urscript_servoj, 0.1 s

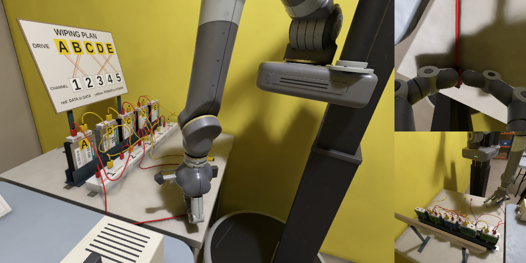R joints -78 63 -5 114 10 6 100, 194 396 17, 5 -4 -100, 79 -61 6, 3, tips 0 -14 158, 30 122 159, 0 12 160, -30 121 160. Torso joints 864. Base. Camera -53 755 454, 52 -76 -39, -80 -59 8
servoj([-1.3669, 1.0944, -0.0855, 1.9907, 0.1794, 0.0988, 1.7517])
rq_move(250)
set_thumb([0.000, -0.014, 0.158])
set_index([0.030, 0.122, 0.159])
set_middle([0.000, 0.012, 0.160])
set_ring([-0.030, 0.121, 0.160])
set_torso([0.864])
set_base([0.000, 0.000, 0.0000])

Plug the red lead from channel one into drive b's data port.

servoj([-1.3564, 1.0959, -0.0842, 1.9949, 0.1779, 0.0915, 1.7477])
set_index([0.030, 0.125, 0.157])
set_ring([-0.030, 0.126, 0.156])
set_base([0.000, 0.000, 0.0004])
